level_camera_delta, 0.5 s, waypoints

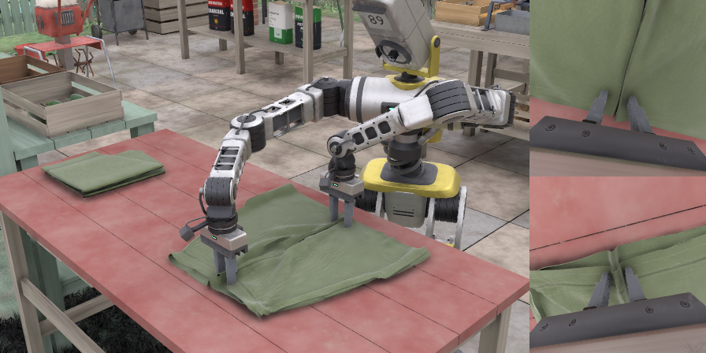R -111 794 1260, 1 100 0, -66 1 75, 27. L 173 795 1515, 0 100 -1, -67 1 75, 36. Base. Camera 1609, -1 40 92, 100 3 0

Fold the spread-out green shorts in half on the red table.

R500504500500499500499 L500489502500500499534 B500500500
